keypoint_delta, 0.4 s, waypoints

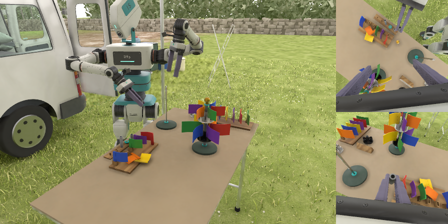R -165 506 1380, 68 71 -19, -27 -1 -96, 16. L 22 311 1366, -19 98 -5, -28 0 96, 128. Base. Camera 1527, 0 38 93, 100 1 0

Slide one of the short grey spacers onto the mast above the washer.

R580432585498500532517501562 L500500500 B500500500
